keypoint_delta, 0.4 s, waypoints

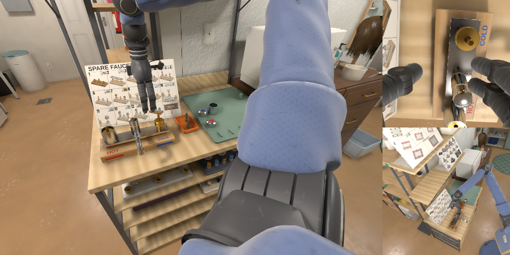R -183 343 610, -2 100 -1, 39 0 -92, 60, tips 0 -42 177, 15 41 178, -15 40 178. Base. Head -56 37. Camera 520, 0 61 79, 100 0 0

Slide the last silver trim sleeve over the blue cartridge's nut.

R627525582500500506503500497t500500500i500500500m500500500 B500500500
